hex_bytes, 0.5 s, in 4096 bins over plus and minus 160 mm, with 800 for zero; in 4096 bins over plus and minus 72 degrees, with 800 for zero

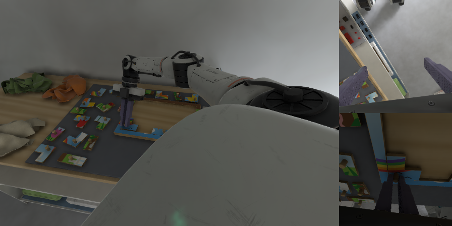R -198 526 472, -18 84 -52, 95 0 -33, 12. L -351 273 41, 0 100 0, -51 0 -86, 128. Base. Head -60 44. Camera 574, 0 70 72, 100 0 0

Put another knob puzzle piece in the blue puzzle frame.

7F47E982C800800800FFF800800800800800800000800800800800800
